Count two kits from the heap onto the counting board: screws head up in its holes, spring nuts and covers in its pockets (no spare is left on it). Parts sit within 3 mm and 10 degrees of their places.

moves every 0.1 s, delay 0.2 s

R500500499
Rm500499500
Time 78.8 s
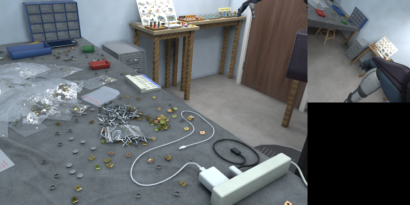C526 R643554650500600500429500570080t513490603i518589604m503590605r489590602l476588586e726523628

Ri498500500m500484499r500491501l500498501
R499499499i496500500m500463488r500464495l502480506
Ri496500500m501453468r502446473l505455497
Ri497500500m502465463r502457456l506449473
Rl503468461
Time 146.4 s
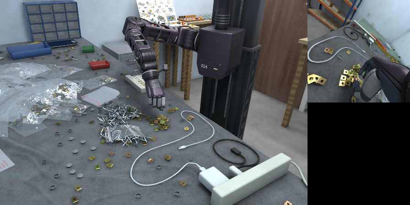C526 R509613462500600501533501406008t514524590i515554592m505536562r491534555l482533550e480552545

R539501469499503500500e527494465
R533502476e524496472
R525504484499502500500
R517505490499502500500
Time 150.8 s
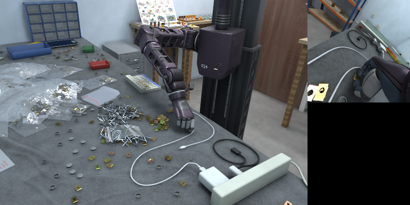C526 R529626447500600500537500407003t515527590i515548591m505537555r492534550l482534545e493558525

R491475506t500503499i500497499m500500501l500500501
R479474516500499500500m500500502r500500501
R467477525t500502499e476490533
R457485534500499500500i500498499e471495541
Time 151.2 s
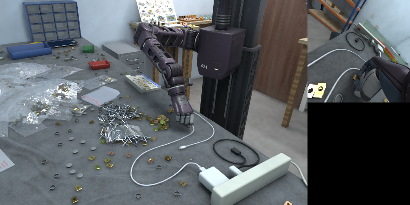C526 R527619449500600500537500407003t514527590i515548591m505537555r492534550l482534545e490554529

R454493539500499500500r500500501l501500501e470501546
R455499542m500500501e472506548
R456500545500499500500e475507551
R460500547
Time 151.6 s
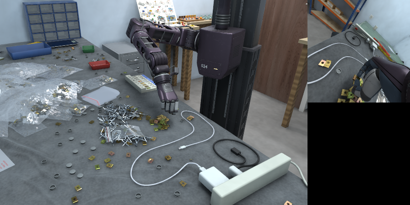C526 R511614462500600500539500408003t514527590i515548591m505537557r492534551l482534546e479554547

R462499549501499500500
R465500551501498500500
R467500552e491509555
R470500554
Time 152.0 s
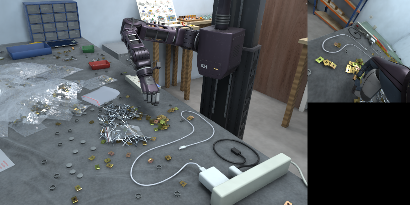C526 R494614483500600499540499408003t514527590i515548591m505537558r492534551l482534546e472557568

R474499556501499500500
R478499558
R481500559501499500500
R484500560500499500500
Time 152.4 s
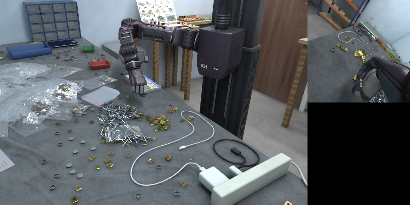C526 R484614504500600500541500409003t514527590i515548591m505537558r492534551l482534546e472561590

R488500560
R491499562501499500500
R495500561501498500500
R498500562
